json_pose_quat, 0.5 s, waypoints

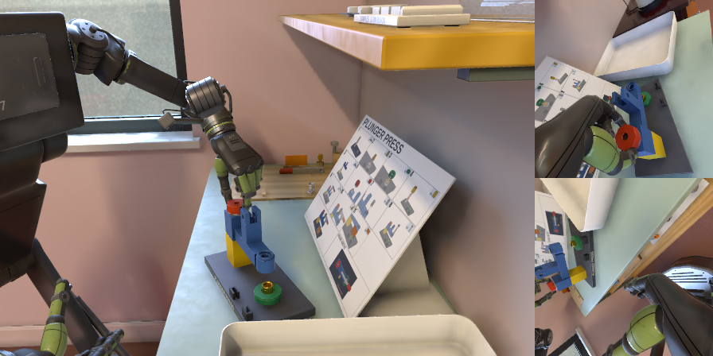R 402 -178 102, -37 91 17, 34 30 -89, 96, tips 15 -12 123, 21 106 124, 4 106 125, -13 107 122, -28 104 102. L 470 143 151, 0 1 -100, -92 39 1, 20, tips 15 -24 124, 15 -73 125, 7 -44 72, -10 -40 64, -21 -39 57. Base. Camera 859 -511 504, -41 83 -37, 90 43 -3
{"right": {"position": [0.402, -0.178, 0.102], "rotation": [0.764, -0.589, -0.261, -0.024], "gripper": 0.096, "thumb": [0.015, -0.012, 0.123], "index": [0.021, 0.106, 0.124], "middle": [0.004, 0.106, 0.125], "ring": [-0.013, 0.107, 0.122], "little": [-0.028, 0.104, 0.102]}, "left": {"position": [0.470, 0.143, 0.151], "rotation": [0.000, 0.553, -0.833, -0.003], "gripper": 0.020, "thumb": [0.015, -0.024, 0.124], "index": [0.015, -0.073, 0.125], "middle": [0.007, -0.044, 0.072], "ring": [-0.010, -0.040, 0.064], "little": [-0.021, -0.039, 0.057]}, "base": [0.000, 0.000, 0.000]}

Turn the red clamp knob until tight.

{"right": {"position": [0.402, -0.177, 0.102]}, "left": {"position": [0.471, 0.143, 0.149], "rotation": [0.000, 0.394, -0.919, 0.001], "gripper": 0.003, "thumb": [0.016, -0.049, 0.117], "index": [0.018, -0.049, 0.118], "middle": [0.007, -0.044, 0.066], "ring": [-0.010, -0.040, 0.059], "little": [-0.021, -0.039, 0.053]}}
